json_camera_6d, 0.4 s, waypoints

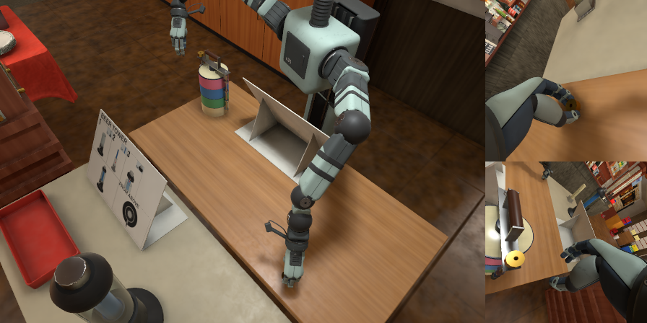R -240 -449 1262, -2 64 77, -12 76 -64, 41, tips 13 13 105, 20 66 105, 5 66 105, -8 34 55. L 134 349 963, -4 63 77, 6 -77 64, 17, tips 13 -23 104, 20 -53 106, 5 -52 105, -9 -34 54. Base. Camera 979, 2 -63 -77
{"right": {"position": [-0.240, -0.449, 1.262], "rotation": [0.992, 0.105, -0.063, -0.121, 0.760, -0.638], "gripper": 0.041, "thumb": [0.013, 0.013, 0.105], "index": [0.020, 0.066, 0.105], "middle": [0.005, 0.066, 0.105], "ring": [-0.008, 0.034, 0.055]}, "left": {"position": [0.134, 0.349, 0.963], "rotation": [-0.997, -0.076, 0.004, 0.061, -0.769, 0.636], "gripper": 0.017, "thumb": [0.013, -0.023, 0.104], "index": [0.020, -0.053, 0.106], "middle": [0.005, -0.052, 0.105], "ring": [-0.009, -0.034, 0.054]}, "base": [0.000, 0.000, 0.000]}

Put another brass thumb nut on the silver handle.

{"right": {"position": [-0.240, -0.449, 1.261], "rotation": [0.992, 0.105, -0.063, -0.121, 0.760, -0.638], "gripper": 0.041, "thumb": [0.013, 0.012, 0.105], "index": [0.020, 0.066, 0.105], "middle": [0.005, 0.066, 0.105], "ring": [-0.008, 0.034, 0.055]}, "left": {"position": [0.134, 0.346, 0.959], "rotation": [-0.997, -0.076, 0.004, 0.061, -0.769, 0.636], "gripper": 0.001, "thumb": [0.014, -0.037, 0.100], "index": [0.019, -0.045, 0.103], "middle": [0.005, -0.045, 0.103], "ring": [-0.009, -0.034, 0.051]}, "base": [0.000, 0.000, 0.000]}
